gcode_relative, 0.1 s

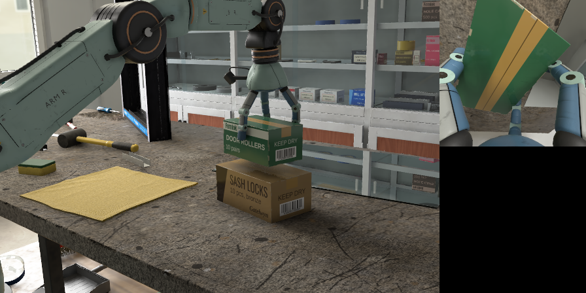R 677 -44 184, 9 1 -100, 97 -22 8, 107, tips 0 -81 145, 43 32 149, -39 33 147. Camera -241 -723 414, 72 65 -23, 67 -75 -3

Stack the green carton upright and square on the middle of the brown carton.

G91 G1 X-0.9 Y-0.5 Z-2.7 A0.0 B0.0 C0.0 S92.2
M100 (thumb) -1.0 1.2 0.0
M100 (index) 1.4 -0.2 -0.8
M100 (middle) 1.1 1.0 -0.8
